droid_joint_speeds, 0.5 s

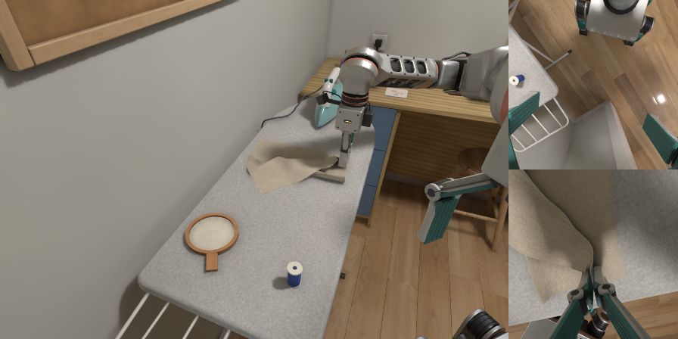R joints -59 45 65 134 -154 129 2, 185 -589 902, 0 0 -100, -73 -69 0, 2. L joints 113 2 -85 90 -107 118 -129, 414 -65 1155, 0 0 -100, 0 100 0, 144. Torso joints 313. Camera 660 5 1422, -26 -76 -60, -94 35 -4

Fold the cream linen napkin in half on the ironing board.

[0.06, 0.15, 0.00, 0.06, 0.03, 0.11, 0.13, 0.72, 0.00, 0.00, 0.00, 0.00, 0.00, 0.00, 0.00, 0.00, 0.000]
